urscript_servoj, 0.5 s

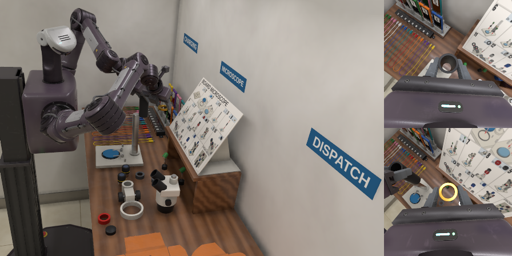R joints 137 52 -98 115 -66 23 -59, 486 -93 386, 43 44 -79, 72 -70 0, 47. L joints 161 8 -115 115 -77 29 33, 438 73 352, 53 32 -79, 51 -86 0, 43. Torso joints 654. Base. Camera 133 -1339 942, 33 83 -45, 94 -31 11
servoj([2.3875, 0.9056, -1.7162, 2.0106, -1.1432, 0.4048, -1.0257]) # right
rq_move(146) # right
servoj([2.8022, 0.1320, -1.9994, 2.0132, -1.3522, 0.5043, 0.5730]) # left
rq_move(155) # left
set_torso([0.654])
set_base([0.000, 0.000, 0.0000])

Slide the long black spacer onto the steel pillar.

servoj([2.3869, 0.9060, -1.7171, 2.0090, -1.1429, 0.4050, -1.0276]) # right
rq_move(181) # right
servoj([2.9344, 0.2570, -2.0254, 2.1601, -1.3279, 0.5629, 0.5616]) # left
rq_move(190) # left
set_base([0.000, 0.000, 0.0001])
